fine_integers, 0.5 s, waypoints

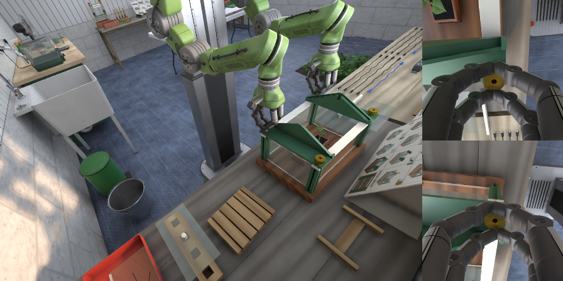R 413 -149 212, 1 0 -100, -99 -10 -1, 0, tips 18 -7 147, 18 4 146, -18 11 146, -18 -1 145. L 420 152 207, 0 0 -100, -99 12 0, 0, tips 19 7 144, 18 -4 145, -18 -2 145, -18 4 145. Base. Camera 751 -569 661, -64 36 -68, 61 77 -17
41326,-14891,21216,-23329,21013,-95,0,1845,-709,14669,1842,432,14571,-1842,1112,14571,-1842,-74,14456,41981,15160,20732,-20839,23501,-76,0,1921,745,14446,1842,-371,14475,-1842,-240,14465,-1842,391,14548,0,0,0

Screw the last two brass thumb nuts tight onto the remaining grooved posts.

41167,-14805,21043,-8655,30232,-23,41,1804,-74,14431,1842,-345,14261,-1842,312,14292,-1842,411,14253,41907,15312,20812,-5237,31001,-7,0,1861,345,14283,1842,576,14031,-1842,586,14050,-1842,-704,14024,-10,16,4
